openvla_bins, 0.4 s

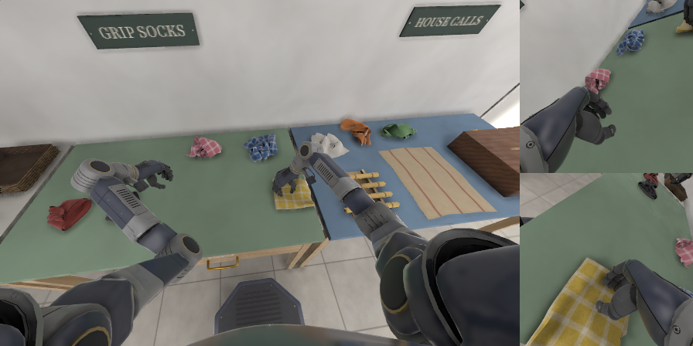R 119 87 781, 21 64 74, -97 20 10, 33, tips 15 23 125, 21 70 125, 4 72 125, -12 71 122, -28 73 110. L -364 35 669, 3 55 84, -36 79 -50, 21, tips 15 -29 124, 21 -65 125, 4 -65 125, -13 -65 122, -27 -67 109. Base. Camera 1493, 0 -61 -79

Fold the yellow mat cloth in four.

128 124 122 128 128 128 192 128 118 128 128 138 128 127 136 128 128 139 128 128 137 127 128 128 128 128 128 128 56 128 128 128 128 128 128 128 128 128 128 128 128 128 128 128 128 128 128
